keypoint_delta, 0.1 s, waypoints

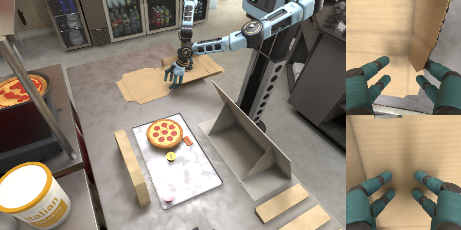R 80 793 1176, 0 100 0, 43 0 -90, 36, tips 19 -26 131, 19 26 131, -19 23 131, -19 -24 131. L -9 769 959, -39 92 -4, 42 14 -90, 46, tips 19 32 131, 19 -31 131, -19 -31 131, -19 31 131. Base. Camera 811, 0 73 68, 100 0 0

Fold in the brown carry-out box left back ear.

R501508504507501483494500510t500502500i500496500m500501500r500499500 L503488548497500503501501494t500499500i500500500m500500500r500500500 B500500500
